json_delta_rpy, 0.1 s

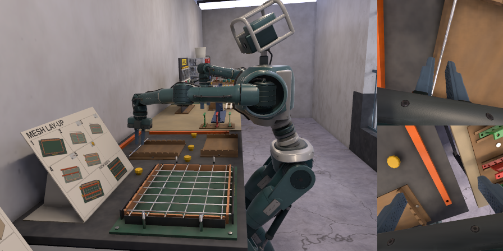R 329 -339 160, -1 -1 -100, -19 -98 1, 110. L 619 23 42, 10 0 -100, -100 1 -10, 18. Base. Camera 146 1391 436, 16 -96 -22, -99 -15 -5

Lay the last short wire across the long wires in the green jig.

{"left": {"position": {"x": 0.4, "y": -0.1, "z": -6.8}}}
